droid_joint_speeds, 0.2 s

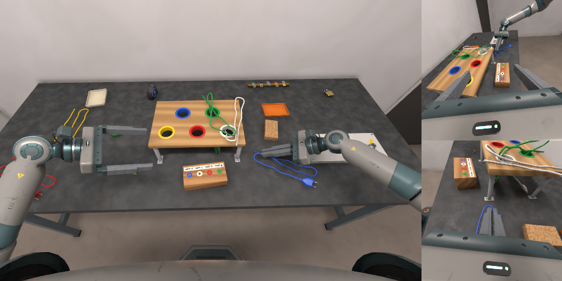R joints 24 55 -47 96 -73 47 -72, 544 -229 66, 19 78 -59, 97 -23 1, 4. L joints -5 41 6 127 -84 69 -47, 451 206 246, 28 -87 -41, -95 -31 0, 128. Torso joints 829. Base. Head 0 54. Camera 126 0 744, 58 0 -82, 0 -100 0

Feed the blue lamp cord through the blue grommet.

[0.00, 0.35, 0.13, 0.36, 0.15, 0.06, 0.17, 1.00, 0.00, 0.00, 0.00, 0.00, 0.00, 0.00, 0.00, 0.00, 0.000, 0.000, 0.000, 0.00, 0.00, 0.00]
